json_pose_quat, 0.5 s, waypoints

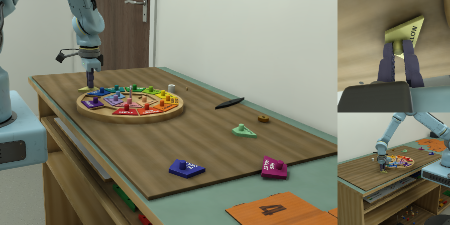R 438 362 793, 0 0 -100, -14 -99 -1, 12. Base. Camera 3 -894 1126, 48 82 -31, 87 -50 4
{"arm": {"position": [0.438, 0.362, 0.793], "rotation": [0.003, -0.997, 0.072, -0.002], "gripper": 0.012}, "base": [0.000, 0.000, 0.000]}

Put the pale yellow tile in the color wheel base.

{"arm": {"position": [0.438, 0.361, 0.809], "rotation": [0.002, -0.998, 0.070, -0.002], "gripper": 0.000}}
